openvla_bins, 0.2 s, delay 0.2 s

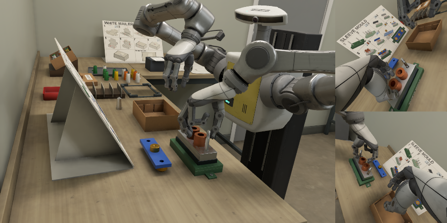R 35 -84 905, -8 94 35, -63 22 -74, 41, tips 14 22 134, 25 80 136, 7 80 135, -11 43 71. L 87 53 738, -8 93 35, 99 12 -12, 41, tips 14 -22 134, 25 -79 136, 7 -80 136, -11 -43 71. Base. Camera 388, 8 -93 -35

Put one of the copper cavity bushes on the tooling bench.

128 128 128 128 128 128 102 128 128 128 128 128 128 128 128 128 128 128 128 128 129 128 128 128 128 65 128 130 128 128 133 128 128 132 128 128 128 128 128 128 128
